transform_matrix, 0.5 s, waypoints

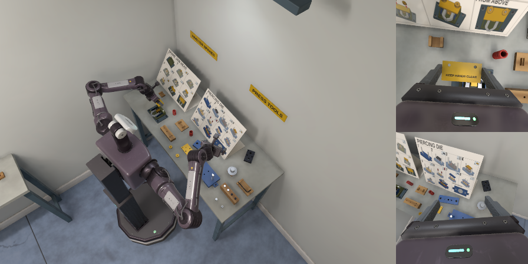R 437 -310 1208, 65 20 -73, 29 -96 0, 110. L 546 348 944, 39 -6 -92, -16 -99 0, 95. Base. Camera -188 -745 2591, 38 35 -85, 69 -72 1
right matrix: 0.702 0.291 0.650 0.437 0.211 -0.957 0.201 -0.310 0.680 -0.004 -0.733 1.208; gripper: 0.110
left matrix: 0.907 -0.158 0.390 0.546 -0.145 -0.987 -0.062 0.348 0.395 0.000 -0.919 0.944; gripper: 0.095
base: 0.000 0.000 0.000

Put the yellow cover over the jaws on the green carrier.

right matrix: 0.701 0.291 0.651 0.437 0.211 -0.957 0.200 -0.311 0.681 -0.003 -0.733 1.208
left matrix: 0.909 -0.160 0.385 0.498 -0.146 -0.987 -0.066 0.311 0.391 0.004 -0.920 0.928; gripper: 0.085
